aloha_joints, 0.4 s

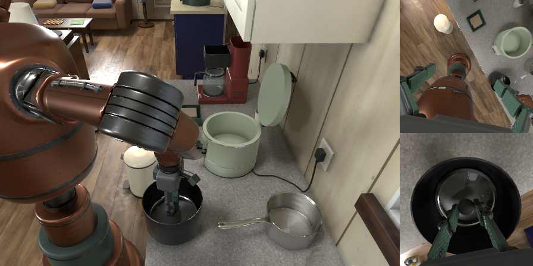R joints 35 114 -81 131 -101 42 -88, 208 -451 92, 0 0 -100, -86 -50 0, 39. L joints 141 40 -104 71 -36 97 -126, 431 -39 626, 0 0 -100, 0 -100 0, 138. Torso joints 577. Camera -162 -891 847, 59 52 -62, 67 -74 2
[2.464, 0.689, -1.810, 1.244, -0.636, 1.698, -2.196, 1.00, 0.618, 1.981, -1.407, 2.282, -1.767, 0.742, -1.528, 0.28, 0.577]

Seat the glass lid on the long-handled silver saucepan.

[2.463, 0.691, -1.810, 1.246, -0.636, 1.697, -2.195, 1.00, 0.767, 2.232, -1.373, 2.368, -1.469, 0.856, -1.767, 0.00, 0.578]
